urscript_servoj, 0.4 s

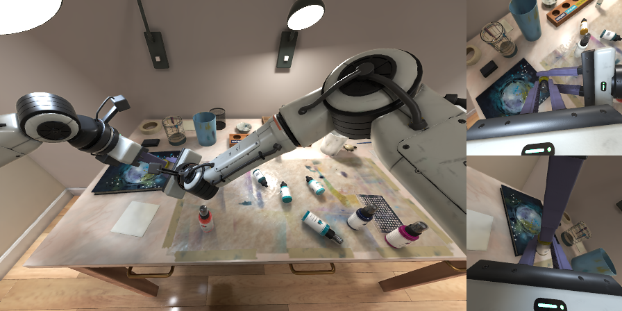R joints 106 -9 -129 93 14 -41 -95, 536 212 76, 66 60 -45, 74 -41 53, 32. L joints 69 62 -60 120 72 -77 -157, 510 220 119, 47 -24 -85, -51 -86 -5, 22. Torso joints 264. Base. Head -2 42. Camera 154 -3 460, 74 -3 -67, -3 -100 0
servoj([1.8560, -0.1598, -2.2443, 1.6194, 0.2516, -0.7087, -1.6614]) # right
rq_move(192) # right
servoj([1.2115, 1.0804, -1.0406, 2.0875, 1.2651, -1.3392, -2.7442]) # left
rq_move(210) # left
set_torso([0.264])
set_base([0.000, 0.000, 0.0000])
set_head([-0.0336, 0.7320])

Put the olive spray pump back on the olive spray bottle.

servoj([1.8559, -0.1569, -2.2423, 1.6230, 0.2458, -0.7099, -1.6603]) # right
rq_move(207) # right
servoj([1.2108, 1.0762, -1.0435, 2.0908, 1.2555, -1.3417, -2.7286]) # left
rq_move(180) # left
set_base([0.000, 0.000, 0.0002])
set_head([-0.0324, 0.7311])
